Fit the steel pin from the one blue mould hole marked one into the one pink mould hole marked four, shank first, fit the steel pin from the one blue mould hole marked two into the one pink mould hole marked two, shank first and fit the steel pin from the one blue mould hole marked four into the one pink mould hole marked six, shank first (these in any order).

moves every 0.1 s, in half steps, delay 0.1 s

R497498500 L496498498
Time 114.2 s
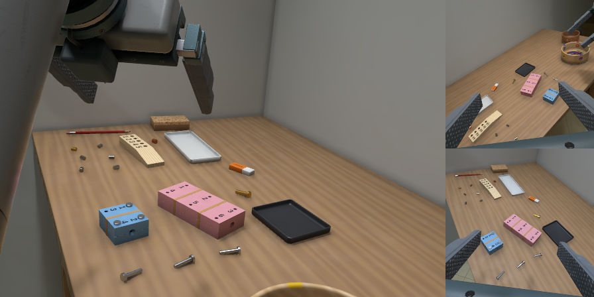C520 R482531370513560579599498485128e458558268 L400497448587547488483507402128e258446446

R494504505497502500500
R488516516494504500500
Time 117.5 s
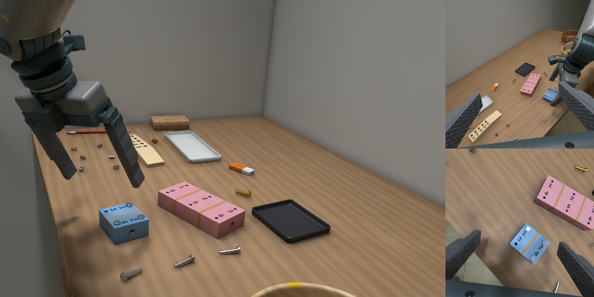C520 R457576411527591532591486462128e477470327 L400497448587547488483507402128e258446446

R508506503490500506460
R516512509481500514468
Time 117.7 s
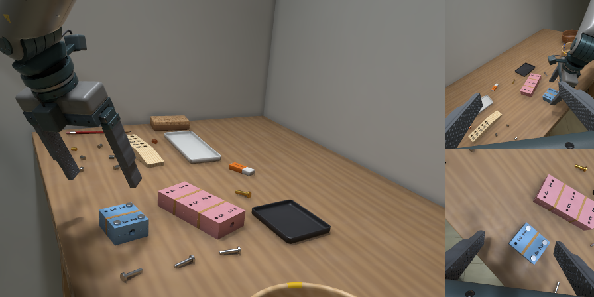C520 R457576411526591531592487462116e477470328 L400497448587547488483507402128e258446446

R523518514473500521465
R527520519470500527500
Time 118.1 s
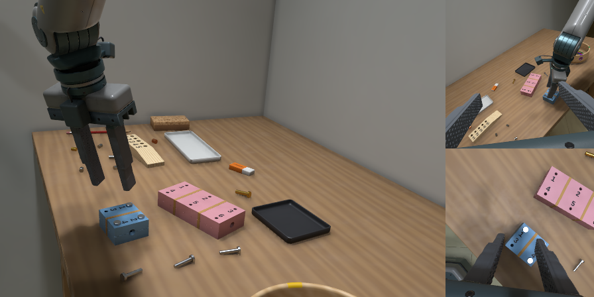C520 R461580413515597517593492463052e475468334 L400497448587547488483507402128e258446446

R516526512473500524500
R511532509482498516500
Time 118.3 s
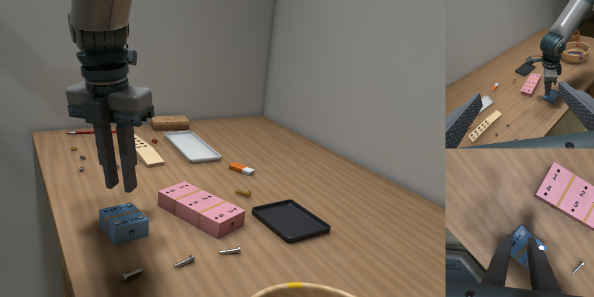C520 R464582414507599508593496464026e474469339 L400497448587547488483507402128e258446446

R508534506
R503524503
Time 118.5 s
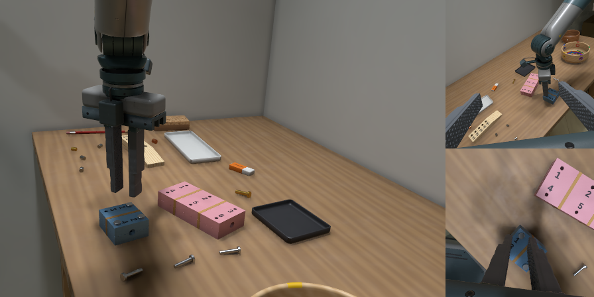C520 R465585416500600501593500464026e474471343 L400497448587547488483507402128e258446446

hold
R499502499
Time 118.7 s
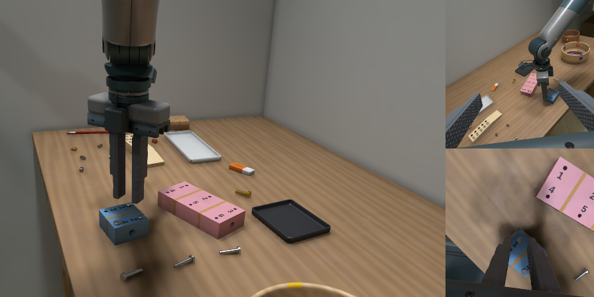C520 R466588416499600499594500465026e474473345 L400497448587547488483507402128e258446446

hold
hold
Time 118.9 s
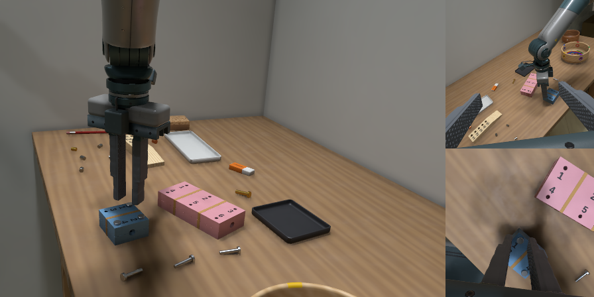C520 R466588416500600500594500465026e474473345 L400497448587547488483507402128e258446446

R500502500500502500495
R499508501501502499494
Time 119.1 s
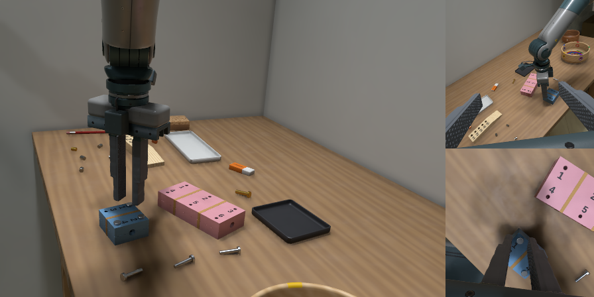C520 R466588416500600500594500465026e474473345 L400497448587547488483507402128e258446446

R499510501
R499510499
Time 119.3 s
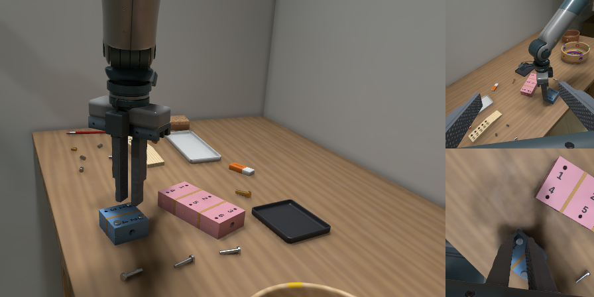C520 R466589416500600500593500464020e474474346 L400497448587547488483507402128e258446446

hold
hold
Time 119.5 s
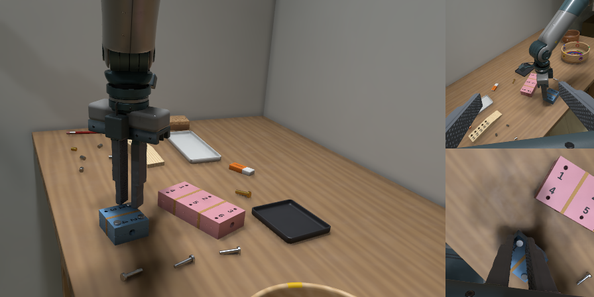C520 R466590416500600500593500464020e474474346 L400497448587547488483507402128e258446446

R497498500
hold
hold
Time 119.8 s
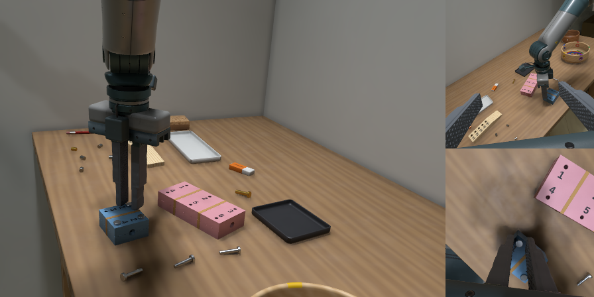C520 R466591416500600500593500464020e474474346 L400497448587547488483507402128e258446446

hold
R499498499500500500480
hold
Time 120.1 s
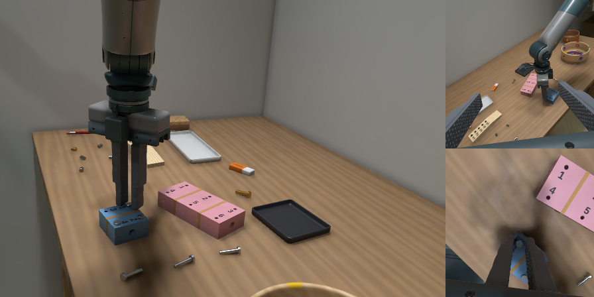C520 R466591416500600500593500464020e474474346 L400497448587547488483507402128e258446446

hold
hold
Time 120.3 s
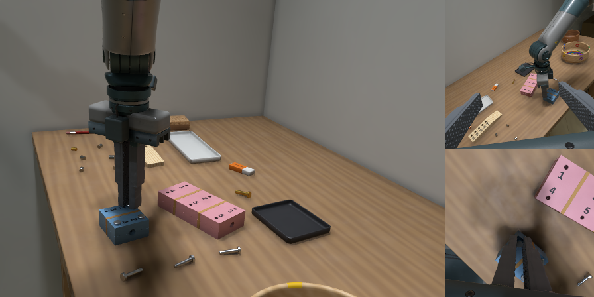C520 R466591416500600500593500464011e474475346 L400497448587547488483507402128e258446446

R496496498
R496492498501500499500
R496486498503500500500
R499478499
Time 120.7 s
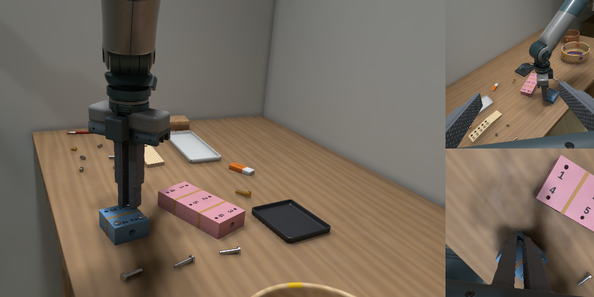C520 R466591416500600500593500464011e474474346 L400497448587547488483507402128e258446446

R499474499
R499468499501500499500
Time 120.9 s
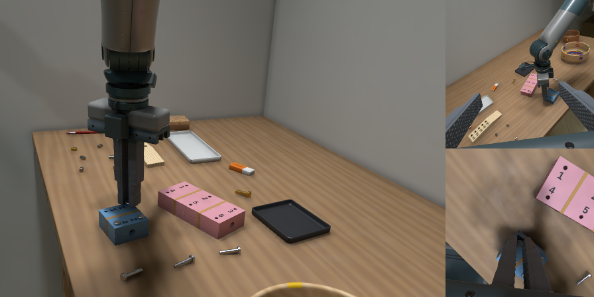C520 R466589416500600501593501464011e474474345 L400497448587547488483507402128e258446446

R496464498
R497460500
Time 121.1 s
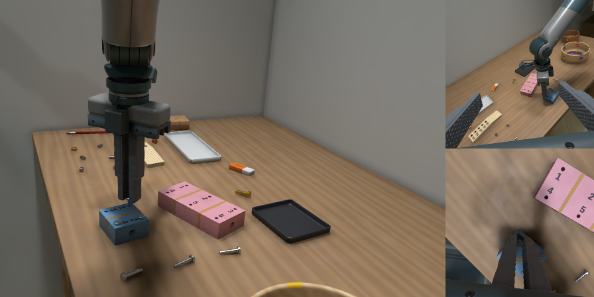C520 R466587416500600502593501464011e474473344 L400497448587547488483507402128e258446446

R496462498
R499472499
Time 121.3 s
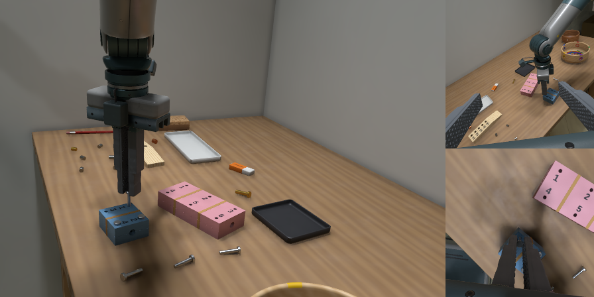C520 R466584416500600502593500464011e474471343 L400497448587547488483507402128e258446446

hold
R499494499
